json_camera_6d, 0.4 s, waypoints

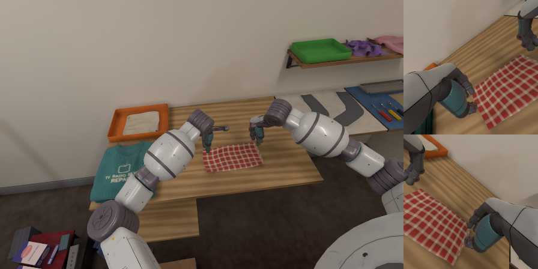R 272 25 1029, 10 78 62, -21 -59 78, 23, tips 21 36 153, 30 79 154, 6 79 154. L 29 59 1018, 7 79 60, 3 60 -80, 22, tips 22 -36 153, 30 -78 155, 6 -78 155. Base. Camera 1660, -6 -71 -71
{"right": {"position": [0.272, 0.025, 1.029], "rotation": [-0.972, 0.209, -0.105, -0.211, -0.590, 0.779], "gripper": 0.023, "thumb": [0.021, 0.036, 0.153], "index": [0.030, 0.079, 0.154], "middle": [0.006, 0.079, 0.154]}, "left": {"position": [0.029, 0.059, 1.018], "rotation": [0.997, -0.077, -0.018, 0.033, 0.604, -0.797], "gripper": 0.022, "thumb": [0.022, -0.036, 0.153], "index": [0.030, -0.078, 0.155], "middle": [0.006, -0.078, 0.155]}, "base": [0.000, 0.000, 0.000]}

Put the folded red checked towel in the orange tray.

{"right": {"position": [0.268, 0.049, 1.053], "rotation": [-0.972, 0.210, -0.103, -0.220, -0.673, 0.706], "gripper": 0.013, "thumb": [0.022, 0.042, 0.152], "index": [0.030, 0.073, 0.154], "middle": [0.006, 0.075, 0.154]}, "left": {"position": [0.040, 0.082, 1.042], "rotation": [0.997, -0.075, -0.024, 0.035, 0.695, -0.718], "gripper": 0.014, "thumb": [0.022, -0.042, 0.152], "index": [0.030, -0.073, 0.154], "middle": [0.006, -0.074, 0.154]}, "base": [0.000, 0.000, 0.000]}
